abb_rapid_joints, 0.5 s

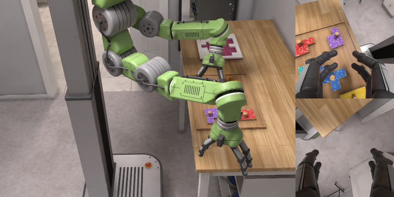R joints 46 3 80 28 56 -140 43, 426 -541 1068, 4 0 -100, 83 -56 3, 126, tips 18 -74 147, 18 74 147, -18 74 147, -18 -74 147. L joints -18 -15 73 41 76 -123 46, 439 -65 982, -19 -51 -84, -94 35 0, 37, tips 18 26 147, 18 -26 147, -18 -26 147, -18 26 147. Torso joints 814. Base. Camera 231 -1286 1923, -4 78 -63, 100 1 -4
T_ROB_R: MoveAbsJ [45.8,3.1,79.7,27.6,56.0,-140.0,42.6], vmax, fine, tool0;
T_ROB_R: g_MoveTo 126.1;
T_ROB_R: Set_thumb [18.4,-73.8,146.7];
T_ROB_R: Set_index [18.4,73.6,146.7];
T_ROB_R: Set_middle [-18.4,73.6,146.7];
T_ROB_R: Set_ring [-18.4,-73.6,146.7];
T_ROB_L: MoveAbsJ [-18.2,-14.7,73.3,40.5,75.9,-122.6,45.6], vmax, fine, tool0;
T_ROB_L: g_MoveTo 36.8;
T_ROB_L: Set_thumb [18.4,26.5,146.6];
T_ROB_L: Set_index [18.4,-26.3,146.6];
T_ROB_L: Set_middle [-18.4,-26.3,146.6];
T_ROB_L: Set_ring [-18.4,26.3,146.6];
Set_torso [814.3];
Set_base [0.0,0.0,0.0];

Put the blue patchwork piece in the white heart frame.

T_ROB_R: MoveAbsJ [45.9,3.0,79.9,27.7,56.1,-140.1,42.6], vmax, fine, tool0;
T_ROB_L: MoveAbsJ [-13.6,-2.4,68.0,32.0,78.9,-126.5,41.2], vmax, fine, tool0;
T_ROB_L: Set_index [18.4,-26.2,147.0];
T_ROB_L: Set_middle [-18.4,-26.2,147.0];
T_ROB_L: Set_ring [-18.4,26.2,147.0];
Set_base [0.1,0.0,0.0];
